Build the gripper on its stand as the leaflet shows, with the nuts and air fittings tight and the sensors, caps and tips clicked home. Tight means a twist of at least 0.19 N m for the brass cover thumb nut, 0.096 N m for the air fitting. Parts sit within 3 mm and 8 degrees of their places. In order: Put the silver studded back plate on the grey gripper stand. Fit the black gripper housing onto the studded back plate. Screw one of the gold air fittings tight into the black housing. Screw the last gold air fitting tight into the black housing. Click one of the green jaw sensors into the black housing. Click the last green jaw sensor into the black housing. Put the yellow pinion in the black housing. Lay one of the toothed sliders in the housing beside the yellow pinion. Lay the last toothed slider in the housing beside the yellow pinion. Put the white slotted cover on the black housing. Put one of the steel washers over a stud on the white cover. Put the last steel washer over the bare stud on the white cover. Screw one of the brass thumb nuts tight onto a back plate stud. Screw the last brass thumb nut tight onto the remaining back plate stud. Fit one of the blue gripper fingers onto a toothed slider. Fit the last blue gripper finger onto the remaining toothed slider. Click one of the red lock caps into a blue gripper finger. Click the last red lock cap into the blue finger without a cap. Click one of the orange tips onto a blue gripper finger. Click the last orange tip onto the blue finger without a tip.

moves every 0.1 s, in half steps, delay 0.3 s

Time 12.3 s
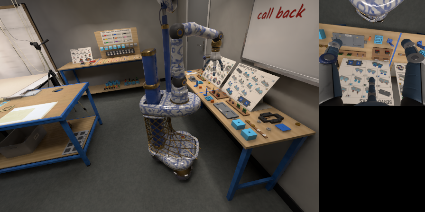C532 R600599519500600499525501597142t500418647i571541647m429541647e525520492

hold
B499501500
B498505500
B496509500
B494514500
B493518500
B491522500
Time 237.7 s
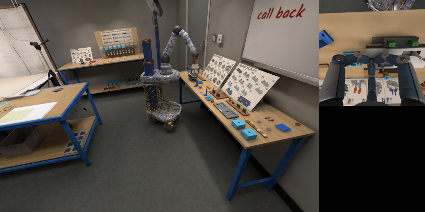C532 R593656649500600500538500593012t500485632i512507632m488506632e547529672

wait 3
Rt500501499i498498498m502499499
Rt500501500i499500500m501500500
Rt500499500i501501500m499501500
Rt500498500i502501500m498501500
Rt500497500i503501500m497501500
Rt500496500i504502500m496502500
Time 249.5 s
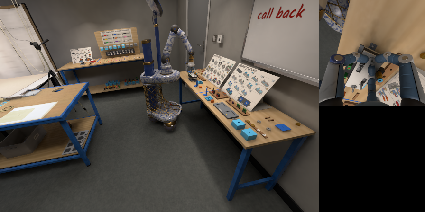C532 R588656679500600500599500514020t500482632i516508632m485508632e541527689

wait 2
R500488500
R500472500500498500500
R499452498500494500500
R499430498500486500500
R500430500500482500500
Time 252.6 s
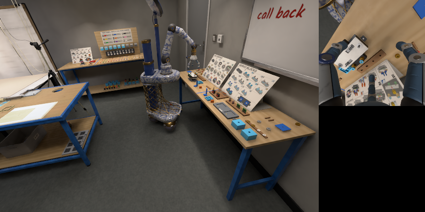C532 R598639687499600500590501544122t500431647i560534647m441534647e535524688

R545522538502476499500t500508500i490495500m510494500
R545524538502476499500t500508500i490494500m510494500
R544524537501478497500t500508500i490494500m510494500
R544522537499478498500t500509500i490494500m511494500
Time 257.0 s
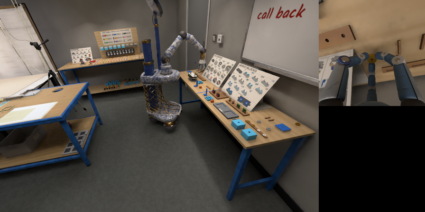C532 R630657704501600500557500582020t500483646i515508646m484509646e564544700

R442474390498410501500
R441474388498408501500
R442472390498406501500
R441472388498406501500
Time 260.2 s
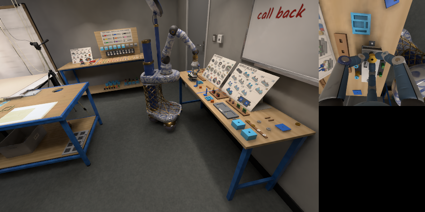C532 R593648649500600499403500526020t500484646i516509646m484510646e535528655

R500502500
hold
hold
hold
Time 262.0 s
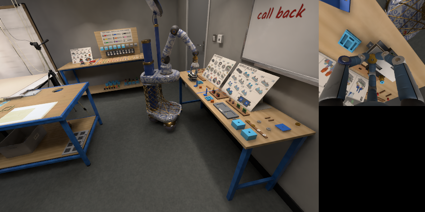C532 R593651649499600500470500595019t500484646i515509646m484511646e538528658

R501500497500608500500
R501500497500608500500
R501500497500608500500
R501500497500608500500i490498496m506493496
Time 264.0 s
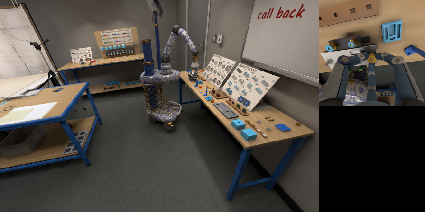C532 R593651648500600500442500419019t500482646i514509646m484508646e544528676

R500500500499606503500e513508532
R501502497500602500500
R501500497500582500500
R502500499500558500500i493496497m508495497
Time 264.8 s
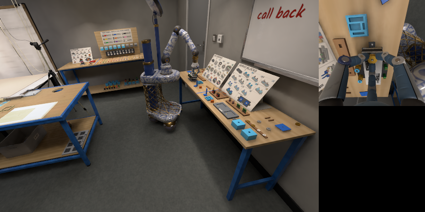C532 R593651648500600500409500541019t500484646i514510646m484510646e548530685

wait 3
Rt500502499i497498498m504497498
Rt500501500i499500500m501500500
Rt500499500i501500500m499501500
Rt500498500i501501500m498501500
Rt500497500i502501500m498501500
Ri502501500
hold
R500500500t500498500i502500500
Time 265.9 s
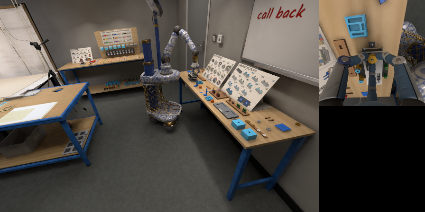C532 R593651648500600500409500542023t500482646i516511646m482511647e549530686

R498496501500492500500m500499500
R497490502500476500500t500498500
R497488502500448500500
R498494501500418500500
R500498500499400498500
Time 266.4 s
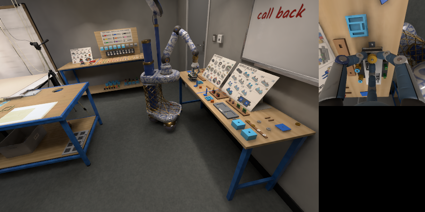C532 R593650648500600500407500537028t500479646i518511646m481511647e548530685

R500498500499392498500
R499498498499388498500
R500500500499388498500
R500500500499390498500
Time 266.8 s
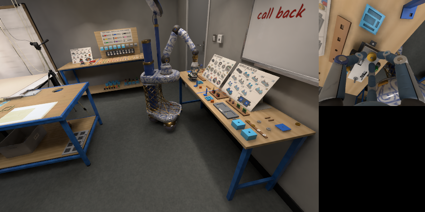C532 R592649648500600500403500474028t500478646i519511646m481511647e545528682

R500498500500390500500
R499498498500388500500
R500500500499388498500
R500500500499390498500
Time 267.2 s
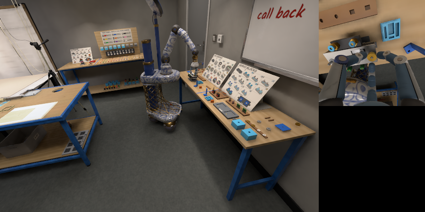C532 R592649649500600500456500410028t500478646i519511646m481511647e543527677

R500500500498390501500
R500500500498390501500
R500500500500388500500
R500500500500388500500
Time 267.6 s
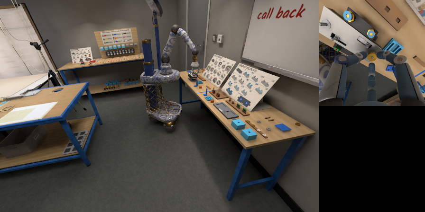C532 R592649649500600500538500408028t500478646i519511646m481511647e542527674

R502498499499390498500
R500498500499390498500
R499500498500388500500
R500500500498388501500
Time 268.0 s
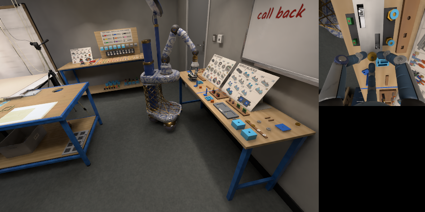C532 R593649649500600500595500468028t500478646i519511646m481511647e541527671

R500500500498388501500
R500500500500390500500
R500500500500390500500
R500500500500388500500
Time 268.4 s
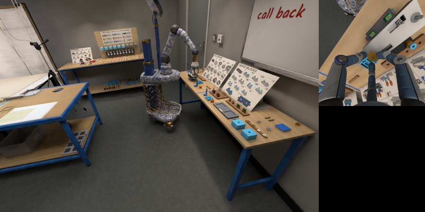C532 R593649649500600500586500551028t500478646i519511646m481511647e539526667

R500500500498388501500
R500500500497390499500
R500500500500390500500
R499500498500388500500
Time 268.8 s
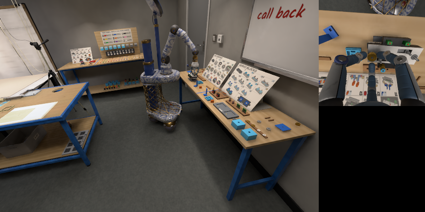C532 R593649649500600500519500598028t500478646i519511646m481511647e538527664

R499500498500390500500
R498500501500396500500
R500504500500404500500
R500508500500426500500t500504500i496497500m505497500e498508473
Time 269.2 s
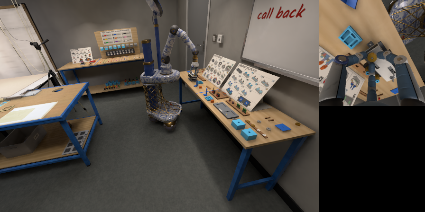C532 R593649649500600500438500579028t500478646i519511646m481511647e537527660

R500508500500458500500e499508475
R499506498499482498500t500504500e498504485
R500502500t500501500i498499499m504498498
R500502500500500500500t500504498i495497497m508495496
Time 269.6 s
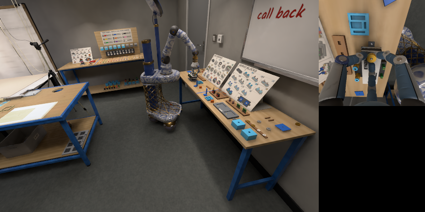C532 R593650649499600500404499527024t500480646i517510647m483510647e537528656

Rt500507496i491495494m512493493
Rt500504498i495497497m508495496
hold
hold
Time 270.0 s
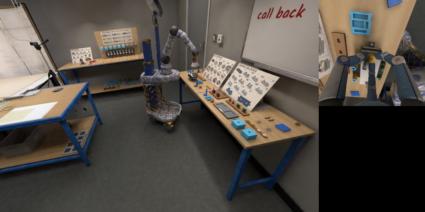C532 R593651649500600500403500523020t500481646i515508646m484509647e536529654

R500498500500522500500
R500498500500548500500
R502500499500576500500
R502500499500596500500
R501498497500604500500t500505497i493498497m508492495
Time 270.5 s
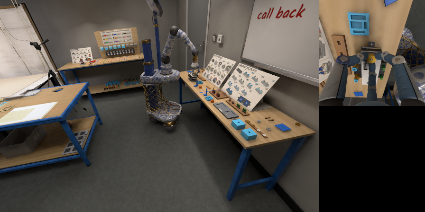C532 R593651649500600500406500534020t500481646i515508645m485510647e536529654

R499498498502606499500t500506497i491497496m509491494
R502498499502606499500m509490494
R501500497500608500500
R501498497500608500500
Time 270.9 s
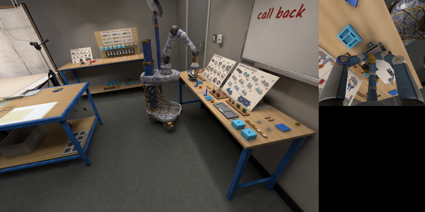C532 R593651649500600500452500588020t500482645i515508645m485511647e538528658

R501498497500606500500i491497496
R501498497501606502500
R499498498501606502500i490497496
R499498498500606500500
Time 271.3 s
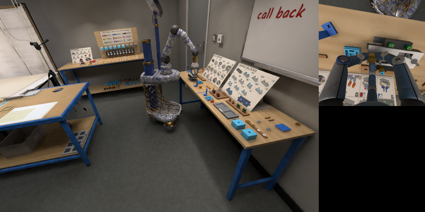C532 R593651649500600500531500595019t500483645i515508645m485510646e539527662

R499498498500608500500
R499498498500608500500
R499498498500606500500
R499500498502606499500
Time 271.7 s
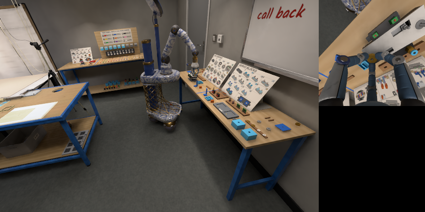C532 R593651649500600500590500543019t500483645i515508646m485509646e540527665

R499500498502606499500i490498496
R499498498501606502500
R499498498501608502500i489498495
R499500498500608500500
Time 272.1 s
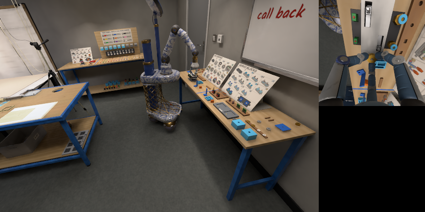C532 R593651649500600500593500464019t500482645i516508646m485509646e541527669

R497500499500606500500
R497498499503606501500
R498498501503606501500i490498496m509494496
R498500501500606500500
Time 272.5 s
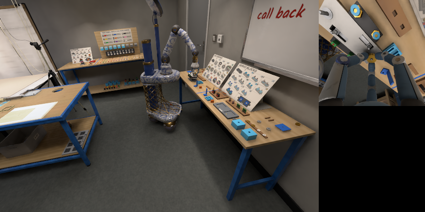C532 R593651649500600500537500407019t500482645i515508645m485508646e543527672

R498500501500606500500
R498498501501606502500e510504527
R500500500501606502500
R500500500501606502500
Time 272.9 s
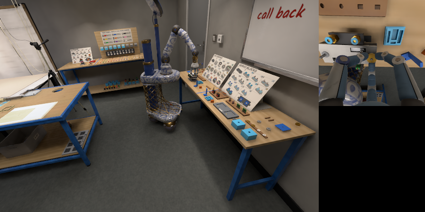C532 R593651648500600500458500409019t500482645i515509645m485508646e544528675

R500500500501606502500
R500500500501606502500
R498500501500600500500i492496496m509494495
R500500500500580500500
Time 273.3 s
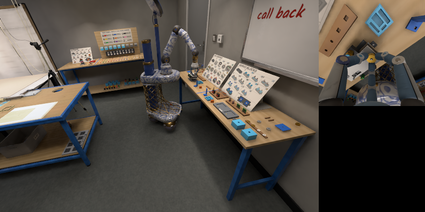C532 R592651648500600500405500468019t500482645i514509645m485508646e546529680

R500500500500558500500
R500500500500530500500
R500500500500510500500t500505498i493498497m508494496
Rt500504499i495499498m506496497
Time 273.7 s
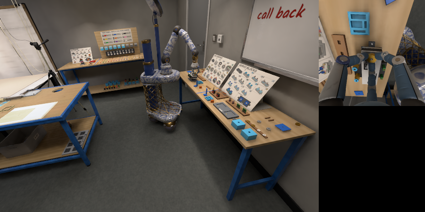C532 R592651648500600500406500534019t500482645i515508645m485509646e548530685

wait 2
Rt500502499i497499499m503498498
Rt500500499i500499500m500499500
Rt500499500i501500500m499500500
Rt500498500i501501500m499500500
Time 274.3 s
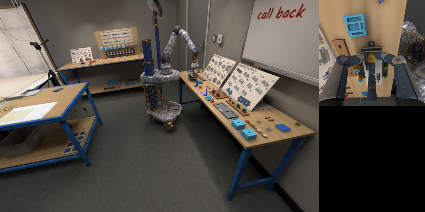C532 R592651648500600500410500543021t500481645i516508646m484509646e548530686

R500496500500490500500
R500488500500472500500
R500488500500446500500t500501500
R500494500498416501500t500501500i501501500m498501500
R500498500497398499500t500500501i502501500m498502500
R499500498499392498500t500498501i502501501
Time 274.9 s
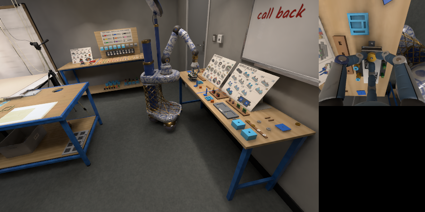C532 R592649648500600500404500528024t500479646i516509646m483509646e547529685

R499500498500390500500i502501501m499501500
R500498500500388500500
R500498500499388498500
R500500500499390498500
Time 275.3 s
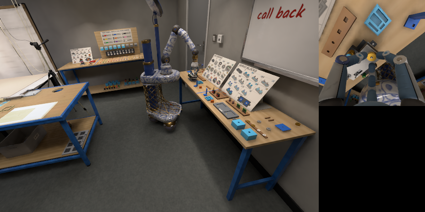C532 R592649648500600500412500453027t500479646i518510646m481511646e545528681

R500500500500390500500
R500498500500388500500
R500498500499388498500
R500500500499390498500
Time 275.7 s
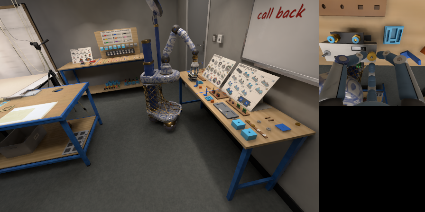C532 R592649648500600500477500403028t500478647i519511647m481511646e543527677

R500500500500390500500
R500500500498388501500
R500500500498388501500
R500500500500390500500
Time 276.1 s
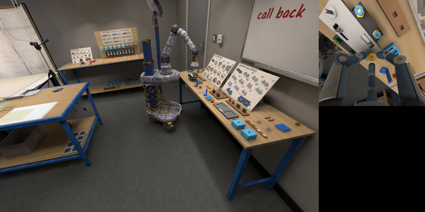C532 R592649649500600500558500419028t500478647i519511647m481511646e541527673

R502498499500390500500
R500498500500390500500
R500500500500390500500
R499500498499388498500
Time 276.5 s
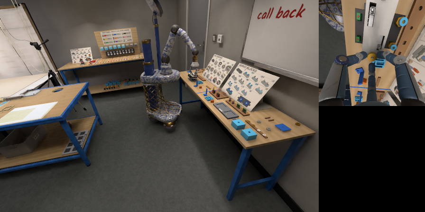C532 R593649649500600500600500490028t500478647i519511647m481511646e540527670

R500500500499388498500
R500500500498388501500
R500500500498388501500
R500500500500390500500
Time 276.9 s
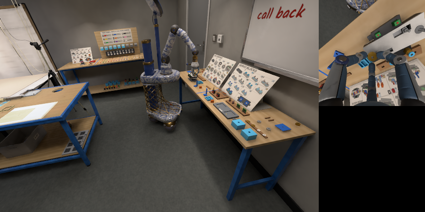C532 R593649649500600500573500569028t500478647i519511647m481511646e539527667

R500500500500390500500
R500500500498390501500
R500500500498390501500
R500500500500388500500
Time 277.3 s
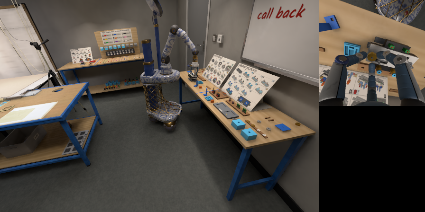C532 R593649649500600500496500600028t500478647i519511647m481511646e538527663

R499502498500394500500
R499504498499406498500
R500506500500430500500t500505500i496498500m504498500e496506474
R498508501500460500500
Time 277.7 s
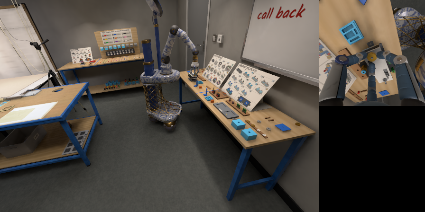C532 R593649649499600500423500563028t500478647i519511647m481511646e537527660

R500506500500482500500t500502500i498499500m502499500
Rt500502499i496498498m504497498
Rt500505497i493496496m508495496
R499502498t500503498i496498498m504497498
